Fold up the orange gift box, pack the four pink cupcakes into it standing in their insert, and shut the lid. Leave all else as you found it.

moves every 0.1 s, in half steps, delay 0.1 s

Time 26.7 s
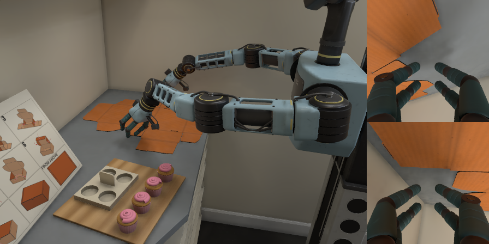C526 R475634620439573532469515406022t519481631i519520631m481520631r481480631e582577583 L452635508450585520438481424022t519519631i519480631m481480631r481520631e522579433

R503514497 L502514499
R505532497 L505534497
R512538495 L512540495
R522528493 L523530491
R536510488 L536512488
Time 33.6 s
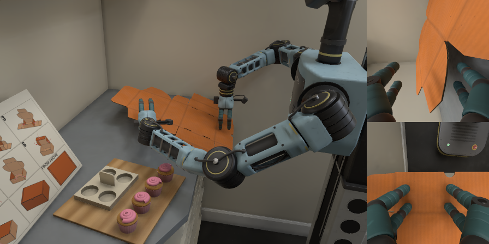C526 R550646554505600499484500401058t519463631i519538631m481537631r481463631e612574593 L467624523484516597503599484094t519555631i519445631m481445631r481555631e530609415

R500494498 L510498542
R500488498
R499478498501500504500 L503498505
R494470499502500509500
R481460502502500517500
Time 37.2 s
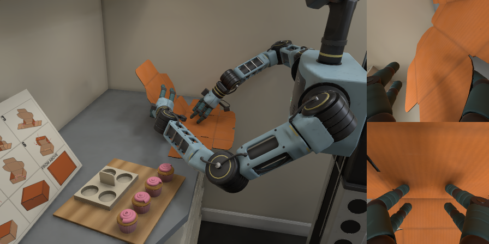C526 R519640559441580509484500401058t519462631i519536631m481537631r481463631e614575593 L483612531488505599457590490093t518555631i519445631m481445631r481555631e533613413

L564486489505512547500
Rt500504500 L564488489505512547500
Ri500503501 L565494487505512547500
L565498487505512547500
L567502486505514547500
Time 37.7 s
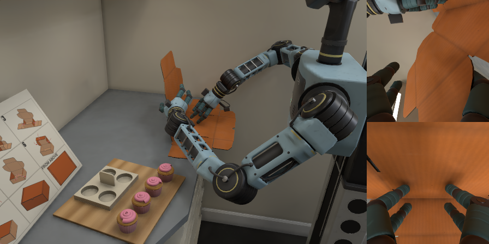C526 R519640559441580509484500401057t518463631i519536631m481537631r481463631e614575593 L496609528495499600429570497093t518554631i519445631m481445631r481555631e537618408

Rt501503500 L567508486505514547500t500498501
L565512485505512547500t500499501
Rt501504500 L561512488504512544500
L554514489503510540500
Ri500504501 L550514490502510533500e523520491
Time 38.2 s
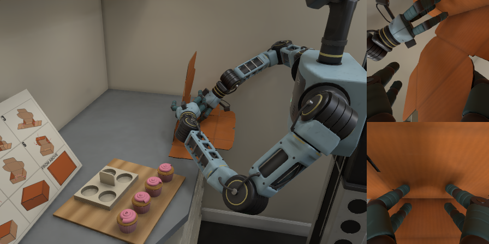C526 R519640559441580509485500401057t518463631i519536631m481537631r481463631e614575593 L510611525504496600409542506095t518556631i519445631m481445631r481555631e544624404

L546516491501508529500
L543516494502508527500t501497500
Rt501503500 L536518494502508525500t501496500
L534520496502508525500
L513510499501504513500t500497501i500505501m500505501r500496501
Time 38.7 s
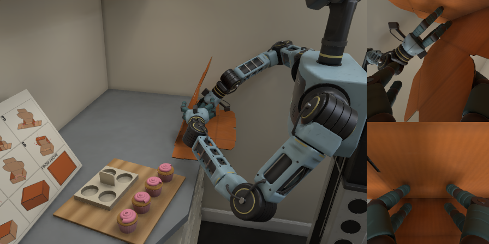C526 R519640559441580509485500401058t518464631i519538631m481537631r481463631e614575593 L519615523511496599402518512094t519555631i519445631m481445631r481555631e550628402

L482492506498498489500t499494501i500510501m500511501r500490501
Ri500502501 L452476511497494468500m500510501
Rt501502500 L437472515496492458500
L433476514495490453500t500497501
L433484512495488453500t500494500i500506500m500506500r500494500
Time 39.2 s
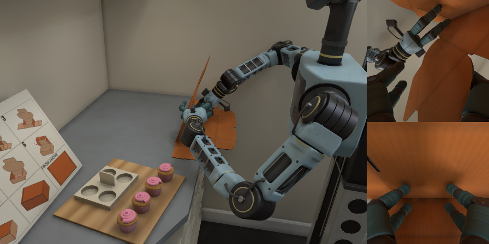C526 R519640559441580509485500401058t518464631i519538631m481537631r481463631e614575593 L515613524509496599404527510081t518551631i519454632m481455632r481546632e547626403

Ri500501500 L434492511495488452500t500494500i500506500
L434498511497488452500t500495500i500506500m500506500r500494500
L434502509497488452500t500493500i500507499m500507499r500493499
Rt501501500 L435502507497488454500t500492500i500509499m500509499r500491499
Ri500500501 L436504507495488453500t500494499i500506499m500506499r500494499
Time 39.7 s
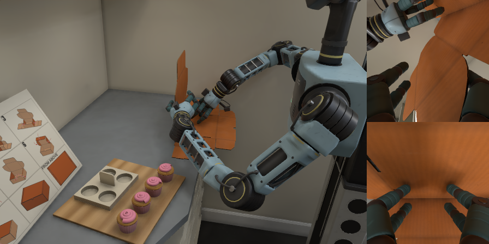C526 R519640559441580509485500401058t518464631i519538631m481537631r481463631e614575593 L501611526500496600418557503066t518544632i519461632m481462632r481539632e541622407

L436502507495488453500t500500499i500498500m500498500r500502500
Rt501501500i500500501 L439506506495486453500t500503500i500492500m500492500r500508500
L441512504495488453500t500504500i500491500m500490500r500509500
Rt501500501 L442518502493488453500t500501500i500495500m500495500r500505500
Ri500499502 L442524500493488453500m500498500
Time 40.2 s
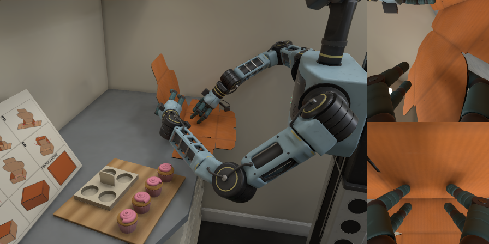C526 R519640559441580509485500401058t519464631i519538631m481537631r481463631e614575593 L488612527492500600442581495066t518542631i519460631m481461631r481540631e536617410

L442530500493488453500t500497500i500505500m500505500r500495500
L443536498493490455500t500491500i500515499m500515499r500485499
R497516503500502492500i500500501 L446536487488490458500t500482498i500528495m500528495r500472495e483480510
R495516505497504479500e467496498 L449534463479492466500t500470492i500543484m500543484r500457484e475470484
R495518505496504466500 L457528442471494474500t500470490i500539482m500539482r500461482
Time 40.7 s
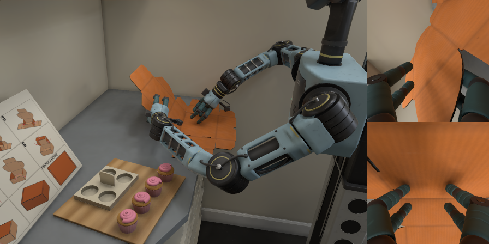C526 R519640559441581509485500401058t518463631i519537632m481537631r481463631e614575593 L476618527486509599473595488044t518533631i519472630m481472630r481528631e532613414

R492520506493504459500t502500500 L462522429465496481500t500504502i500487504m500487504r500513504
R495520505494504457500i500497500 L467512424460498486500t500509504m500478507r500525509
R497520505493504455500t502496500i500494500 L473510423455498489500t501511504m500476506r500529508
R499520506493504455500t502496500i500493500 L484512440457504498500t500502501i500498504m500495502r500501503
R498522508492504457500t501496500i500493500 L490512456463514507500i500503501m500501500r500495500
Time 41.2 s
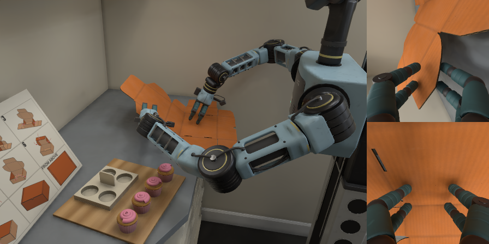C526 R517641559465594505484500401060t519465631i519541631m481537631r481463631e603574592 L468624513486534593487593464035t518528632i519478630m481472632r481526631e525602404

R498520508494502457500t501496500i500492500 L497512470470524515500t500498499m500502499
R498520508494502457500i500491500 L499512477472530520500i500505500r500492499
R500518508494502464500t501496501i500491500 L502512482474532522500i500505500
R501516504i500491500 L504512484474532522500i500505500r500494500
Rt500496501i500491500 L508512485474532522500i500505500r500494500
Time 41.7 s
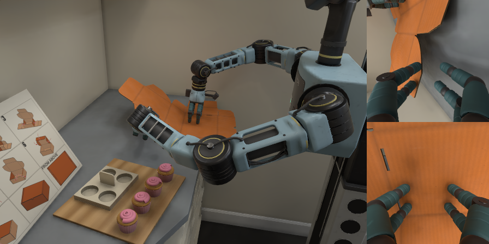C526 R517643560498600500483499402059t520464631i519539631m481537631r481463631e588574587 L467627505496555583469579446027t519527631i519484631m481471631r481517631e522594404

Ri500493500 L510514486474532522500i500505500r500494500
L513514489474532522500i500505500r500494500
Rt499497500 L515512491474532522500i500505500r500494500
Ri500496500r500501500 L516514492474530522500i500505500r500494500
L520512493474530522500i500505500r500494500
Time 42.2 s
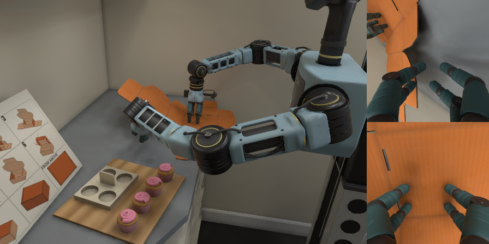C526 R516643560500600500482500402057t520462631i519535631m481537631r481462631e587574587 L469630502503568573447563443021t519527631i519490631m481471631r481510631e520591407

Rt499499500 L524514494474530522500t500494499i500508496m500510498r500491496
Ri500496500 L528512495476532523500t500480493i500525484m500530489r500475483
Ri500497500 L524512496479526520500t500496500i500501500m500505500r500500501
Rt499500501m500499500 L515506499487516511500t500499502i500494504m500500502r500507504
Rt500501501 Lt500500503m500499503r500508505
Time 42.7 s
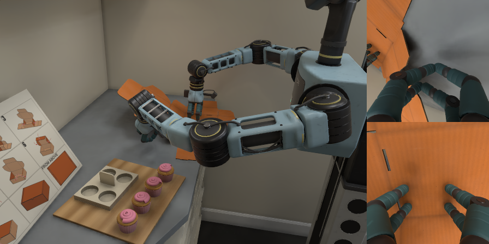C526 R517643560500600500482500402059t518461631i519536631m481538631r481463631e587574587 L474633501505582558425541448000t519518629i519502627m481483629r481498628e519586409

Ri500497500 L502500500498502501500t500497501m500502501
Rt500501500 L502500500t500495500m500504500
Ri500498500 Lt500495500m500505500
Rt500502500 Lt500495500
Rr500499500 Lt500495500m500504500
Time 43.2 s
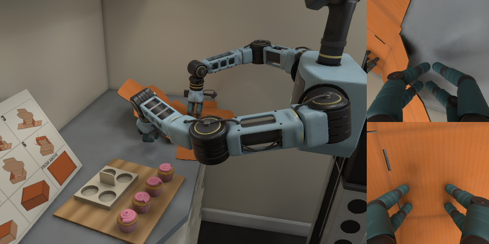C526 R517643560500600500482500402058t518461631i519536631m481538631r481463631e587574587 L475634500505583556424540449002t519514631i519496630m481485631r481504631e519586409

Rt500502500 Lt500495500m500504500
Ri500498500m500498500 L501500502t500495500m500504500
Rt500503500 L501502502t500494500m500504500
Ri500499501 Li500501500m500505500
Rm500497500 Lm500505500
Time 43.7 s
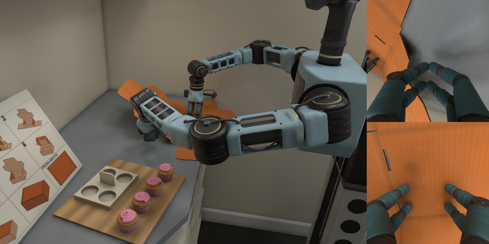C526 R517643560500600500482500402058t518462631i519536631m481538631r481464631e587574587 L475634501505583556424540449000t519508632i519494631m481490631r481504631e519586410

Rt500503500 Lt500495498i500505498m500505498r500495498
Rr500498500 Li500506498
Rt500503500 Lr500495498
Lt500495498i500507497m500504498r500495498
Rt500504500
hold
Lt500496498i500506497
L509506498498496500500
Ri500499500 L524520496497490497500
Rm500499500 L539530501503490495500m500505498r500495497
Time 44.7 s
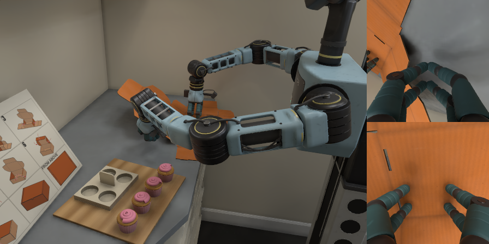C526 R517643561500600500482500402058t518463631i519537631m481537631r481463631e587574587 L475634501505583556424539448000t519506632i519494631m481492631r481504631e519587409

L545530517519492490500t500496498
Rr500498501 L545522534535498490500
L545516544544500488500i500505497r500495498
Ri500499501m500499501 L545504534537498484500t500497498
Rm500500501 L547490511522494479500
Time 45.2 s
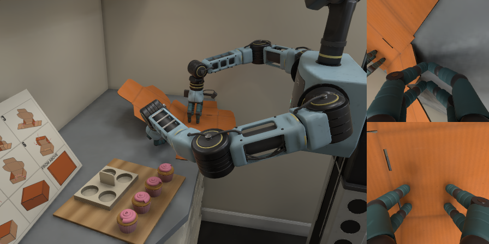C526 R517643561500600500482500402057t518464631i519537631m481536631r481463631e587574587 L483639505507574567429551451000t519506632i519495631m481492631r481504631e521594404

L553480501506488475500t500496498m500504498r500495498
Ri500503501m500503501r500502500 L559476502496482472500i500502499
Rt500499500 L561476513494478476500
Ri500504500m500504500r500502499 L559474529495474478500
Rt500498500r500502500 L552478541493472478500t500497499r500496498
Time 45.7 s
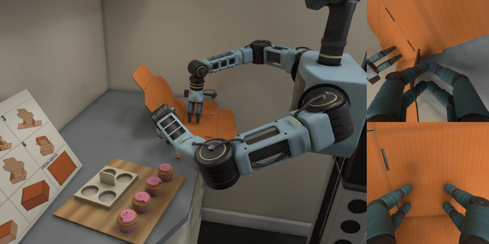C526 R517643561499600500482500402053t518466631i519535631m481535631r481461631e588574587 L494635507511567574444565449000t519507631i519494630m481492631r481505631e523595399

Rt500497500m500504500r500503500 L545486550490472475500
Ri500504500 L533492558487474476500m500503499
Rt500496501i500504501 L524496561483478484500
Ri500504501m500504501r500503500 L515500565483484494500
Rt500496501i500505501 L511506566481490503500
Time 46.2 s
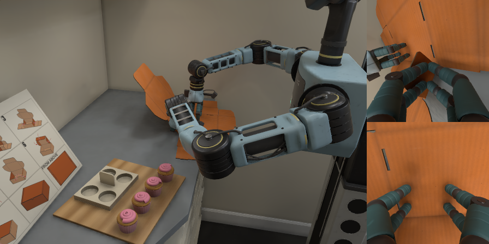C526 R517643561500600500482500402055t518465631i519536631m481536631r481462631e588574587 L502632519507571570467568434000t519507631i519494630m481493630r481505631e520591409

Rm500505500 L505512565483496510500m500502499
Rr500499500 L498518559486498513500r500496498
Rt501496500r500499500 L494522550491500512500
Rt501495500i500506500 L488522540496500509500t500498498i500503498m500503498
Rm500500501r500499500 L484522533500500508500
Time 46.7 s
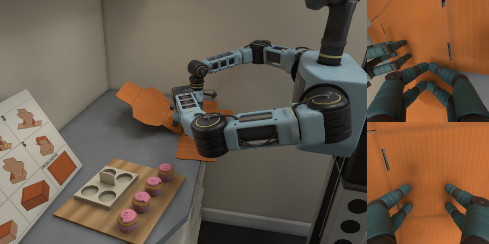C526 R517643561500600500482500402055t519464631i519536631m481539631r481464631e587574587 L502635530502578562466559427000t519507631i519494630m481491631r481504631e521589422

Rt500496500m500499500 L482524524501498506500
Ri500507501m500498500 L495516511501500506500t500498499i500503499
Rm500498500r500498500 L524500496499502504500
Ri500505501m500497500 L551486484498504500500
Rt500498500 L567474477497506497500
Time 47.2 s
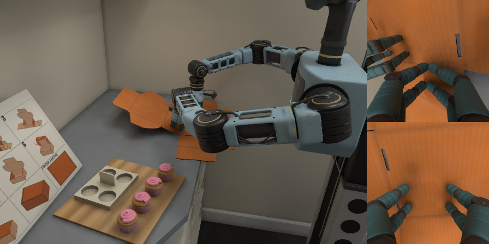C526 R517643561500600500482500402060t519462631i519538631m481540631r481464631e587574587 L501639535498579562463557427000t519507630i519494630m481491630r481504630e522590427

Rm500496500 L577470473495508495500
Rt499499500 L583468471494508492500
Ri500504500 L583470471493512496500t500501501i500499500m500500499r500501500
Rm500497500 L574472475493516502500t500515502i500485502m500487502r500515502
Rt500500501 L562476480491522512500t500530502i500469502m500473502r500531502
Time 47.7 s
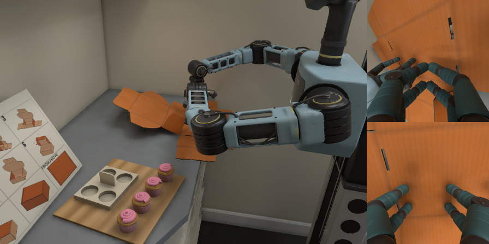C526 R517643561500600500482500402060t519461631i519538631m481538631r481464631e587574587 L517633530503580560461556427000t519507631i519494630m481491630r481505630e520587421

Rt500501501i500504501r500497501 L551478486489528520500t500531499i500468500m500471500r500533500
L542480488487532528500t500519498i500478499m500480499
Rt500501500i500501500m500497500r500501500 L537482491488532532500
Rt500505499i500492499m500491499r500509499 L533484492488532532500i500497500r500504499
Rt500510499i500484498m500485498r500516498 L532486494488534532500t500499500m500499500
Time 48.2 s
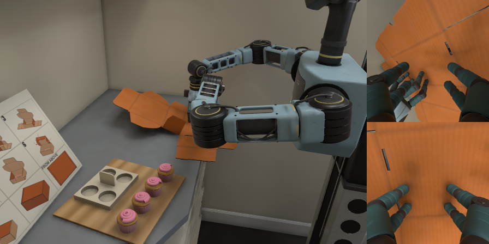C526 R517643561500600500482500402060t518462631i519538631m481537631r481462631e587574587 L528628526500585552437541434064t519541631i519460631m481461631r481539631e519580422

Rt500511499i500482498m500483498r500518498 L529486493488534534500t500499500
Rt500507499i500489499m500492499r500509499 L529488493488534534500i500501500
Rt500503500i500497500m500502500r500499500 L529492493488532534500r500499500e503462523
Rt500501500i500503501m500507501r500494501e500498500 L529492491488532534500
Rt500499500i500505501m500508501r500492501 L531496491488532534500t500499500i500501500m500501500
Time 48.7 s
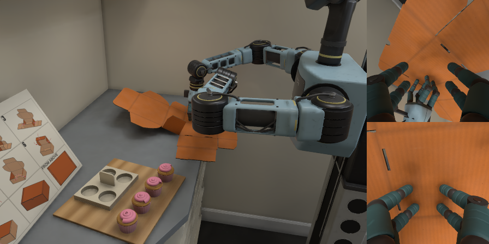C526 R517643561500600500482500402042t518468630i519526630m481523629r481476630e587574587 L534626525492589546417520447064t519540631i519460631m481460631r481540631e519575426

Rt500498500i500506501m500508501r500493501 L533498490486530534500
Rt500498501i500507501r500492501 L536504488485528535500
Rt500497501i500508501m500507501 L536506488483528535500
Rr500493501 L534510486483528537500
Ri500506501m500505501 L536512486483528537500
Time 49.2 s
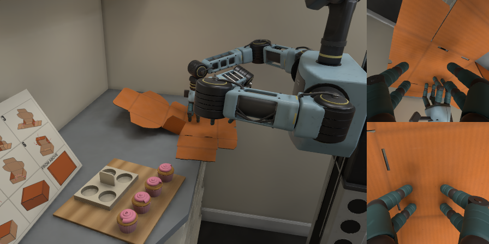C526 R517643561500600500482500402045t518467630i519529630m481530630r481470630e587573587 L541626523478589540406492466062t519539631i519461631m481461631r481539631e521568432

Rm500505501r500495501 L537516484485528537500
Ri500505501 L537520484485526535500
L535524484483526535500
Rt500497501i500505501m500505501 L535526484483526537500
L535530484483528537500
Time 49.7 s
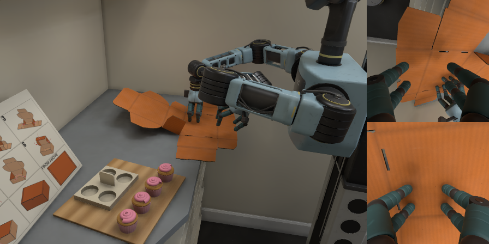C526 R517643561500600500482500402047t518467630i519530630m481531630r481469630e587573587 L548630520462586535407464488062t519539631i519461631m481461631r481539631e525563441

L537532482485528537500
L530528485487522530500e529506542
Le517510525
L508508494496506507500
L503502497
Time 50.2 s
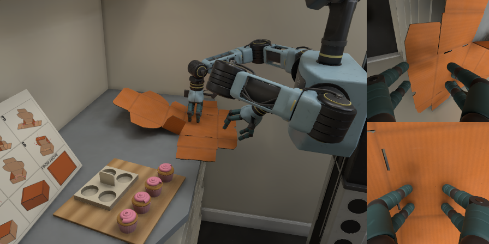C526 R517643561500600500482500402048t518467631i519531630m481532630r481468631e587573587 L554635517449579534418443508062t519539631i519461631m481461631r481539631e531562451

hold
hold
R504514499 L502530500e498538501
R504516499e500502500 L502556500e496570499
R504518499e498508500 L500562500e497576497
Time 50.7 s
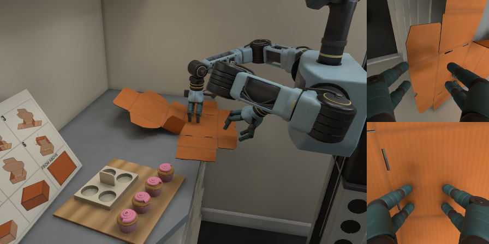C526 R517643561500600500482500402048t518467631i519531630m481532630r481467631e587573587 L554636517448579534419443510062t519539631i519461631m481461631r481539631e531564451

R504520499 L492548500500498500500e496558493
L475528502e488530483
L460510505500500498500
L464488506503502495500
L477464509504502491500
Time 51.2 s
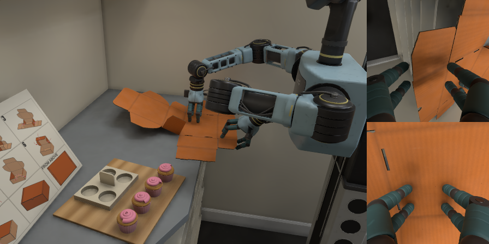C526 R517643561500600500482500402048t518467631i519531630m481532630r481467631e587573586 L551646517448579533418443509062t519539631i519461631m481461631r481539631e529575449

L487448511505504487500
L486440515506504483500
L479438520507506479500m500503500
L470440521508504477500m500505500
L468450521506504477500m500506500
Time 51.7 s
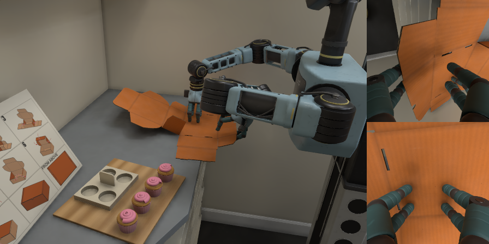C526 R517643561500600501482500402048t518467631i519531630m481531630r481467631e587573586 L548636520457582537414451510062t519539631i519460631m481457631r481539631e525571442

L471464520505504481500t500495500i500500499m500502500r500495500
L486488515502506492500m500501500
R504520501 L504508507501510506500t500495500m500501500r500495500
L519522505498512518500t500495500i500501500m500501500r500495500
L526530502496514524500t500495500r500495500e515494532
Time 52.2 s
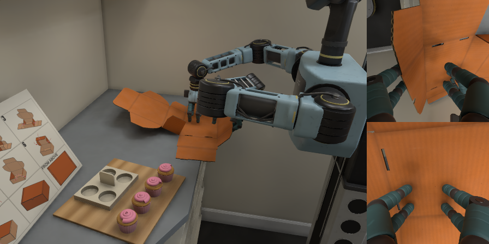C526 R517643561500600501482500402048t518467631i519531630m481531630r481467631e587573586 L544631523467585541410459513060t519534631i519458631m481456631r481535631e522570437

L527532500496514526500t500495500i500501501r500495500e521494540
L527532500496514526500t500495500r500495500
L527532498494514523500t500495500i500501500r500495500
L525530500495514521500t500495500r500495500
L518522500496510516500t500495500r500495500
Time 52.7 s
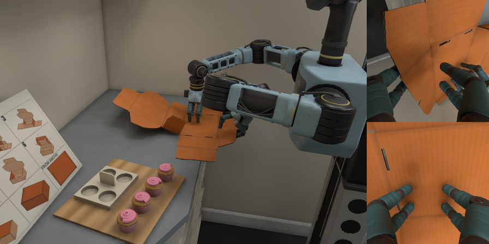C526 R517643561500600501482500402048t518467631i519531630m481531630r481467631e587573586 L549637523457580542420444523052t519527631i519458631m481457631r481528631e526569445

Lt500495500r500495500
L504504499t500495500i500499500r500495500
Lt500495500r500495500
Lt500495500r500495500
Lt500495500r500495500
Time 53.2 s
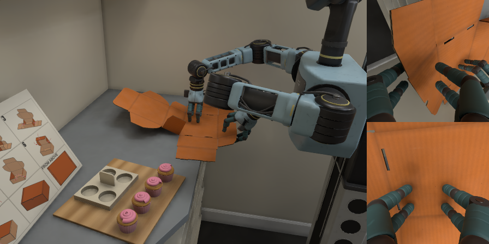C526 R517643561500600501482500402048t518467631i519531630m481532630r481467631e587573587 L552640523453577543425439527044t519519631i519458631m481457631r481521631e528570448

Lt500495500r500495500
Lt500495500r500495500
Lt500495500r500495500
Lt500495500r500495500
L498502500t500495500r500495500
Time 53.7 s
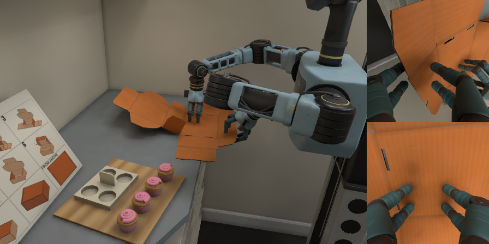C526 R517643561500600501482500402048t518467631i519531630m481532630r481467631e587573587 L552640523453577543425439527037t519511631i519458631m481457631r481514631e528570448

Lt500495500r500495500
Lr500495500
Lr500495500
Lt500493496i500515499m500515499r500488494
Lt500499500i500505500m500505500r500498500
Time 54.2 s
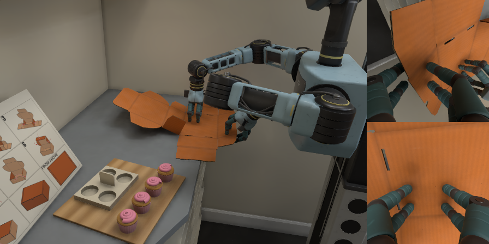C526 R517643561500600501482500402048t518467631i519531630m481532630r481467631e587573586 L551640523453577543425439527030t519505631i519458631m481457631r481506631e528570448

Lt500501501i500505500m500505500
Li500505500m500505500
Li500505500m500505500
Li500505500m500505500
Li500505500m500505500
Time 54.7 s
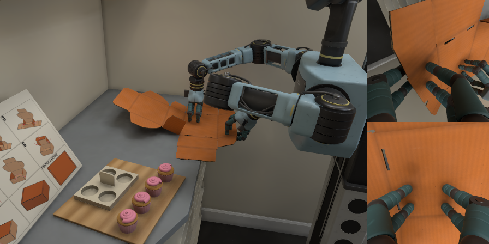C526 R517643561500600501482500402048t518467631i519531630m481532630r481467631e587573586 L551640523453577543425439527019t519504631i519468631m481467631r481504631e528570448

Li500505500m500505500
Li500505500m500505500
Li500505500m500505500
Li500505500m500505500
Li500505500m500505500
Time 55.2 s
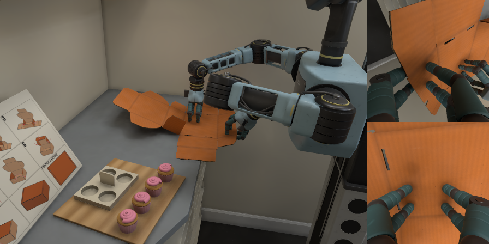C526 R517643561500600501482500402048t518467631i519531630m481532630r481467631e587573586 L551640523453577543425439527013t519504631i519475631m481474631r481504631e528570448

Li500499500m500505500
Lm500505500
L498498500t500499500i500502500m500502500r500498500
L492488500499500487500t500487493i500523492m500521492r500480488
L483476502496500474500t500476484i500540479m500537479r500465473
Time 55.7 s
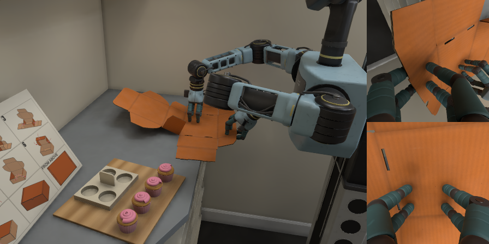C526 R517643561500600501482500402048t518467631i519531630m481532630r481467631e587573587 L551640523453577543425439527011t519504631i519476631m481479631r481504631e528570448

L475470502496500464500t500472478i500542471m500543469r500463464
L471468501495500462500i500539473m500540471
L467470502495500462500t500477482i500539472r500465466
L464472504495500462500t500479483
L460476505495500462500t500480484i500540471
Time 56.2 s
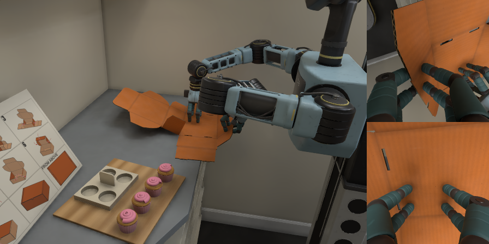C526 R516643561500600500482500402048t519467631i519532630m481532630r481467631e587573587 L546634524474588540412461528000t519496627i519484629m481485629r481497628e522570436

L457480506495500462500t500480485
L453484507495502462500
L453490509495502462500
L452496511495502462500t500481486i500541470r500465465
L452502511495502460500
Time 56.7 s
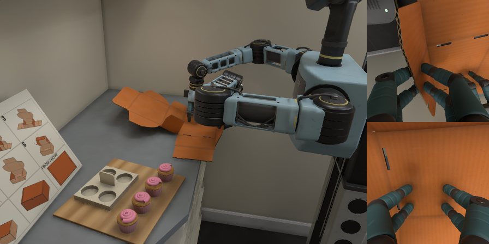C526 R516643560499600500482500402049t519467631i519532630m481532630r481466631e587573587 L539632524498593538405486529000t519495626i519483630m481486629r481498628e520573430

L452508511496500458500
L454514511496500458500
L456522512494500457500
L460528511495502460500
L482520508t499482487m500537473
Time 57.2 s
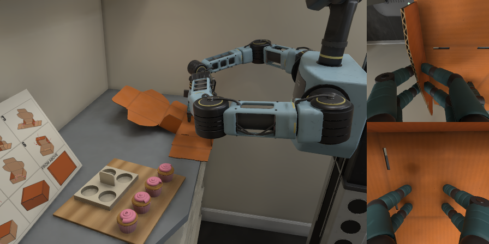C526 R516643561499600501482501402050t518466631i519532630m481532630r481464631e587573586 L531632525527590535406517528000t519495627i519483630m481486629r481498628e521581430

L505508503499502494500
L527498500501502506500
L537496499502502511500m500536474r500463463
L539496499502502509500
L537496501
